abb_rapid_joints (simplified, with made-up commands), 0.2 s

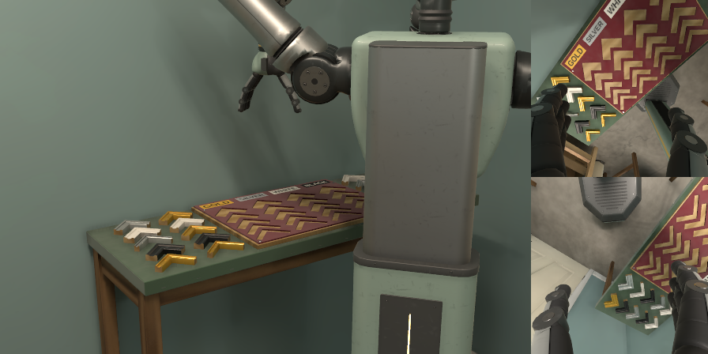R joints 129 6 -100 105 -74 36 101, 408 48 324, 0 0 -100, 0 100 0, 126, tips 0 -75 145, 23 74 147, 0 74 147, -23 74 147. L joints 10 134 -5 127 -66 38 -141, 349 438 322, 0 0 -100, 0 -100 0, 126, tips 0 76 145, 23 -74 147, 0 -74 147, -23 -74 147. Torso joints 734. Base. Camera -1347 -89 636, 92 29 -28, 30 -95 -1
T_ROB_R: MoveAbsJ [129.4,5.9,-99.5,105.3,-73.6,36.3,101.5], v10, fine, tool0;
T_ROB_R: g_MoveTo 126.1;
T_ROB_R: Set_thumb [0.0,-75.3,145.1];
T_ROB_R: Set_index [23.0,73.6,146.8];
T_ROB_R: Set_middle [0.0,73.6,146.8];
T_ROB_R: Set_ring [-23.0,73.6,146.8];
T_ROB_L: MoveAbsJ [10.3,133.7,-5.1,127.1,-66.2,37.7,-140.8], v10, fine, tool0;
T_ROB_L: g_MoveTo 126.1;
T_ROB_L: Set_thumb [0.0,75.7,144.9];
T_ROB_L: Set_index [23.0,-74.1,146.5];
T_ROB_L: Set_middle [0.0,-74.1,146.5];
T_ROB_L: Set_ring [-23.0,-74.1,146.5];
Set_torso [733.8];
Set_base [0.0,0.0,0.0];

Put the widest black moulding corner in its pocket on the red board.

T_ROB_R: MoveAbsJ [129.4,5.8,-99.6,105.2,-73.6,36.3,101.4], v100, fine, tool0;
T_ROB_L: MoveAbsJ [10.1,133.7,-5.1,127.0,-66.2,37.6,-140.9], v100, fine, tool0;
Set_base [5.4,-2.5,2.6];
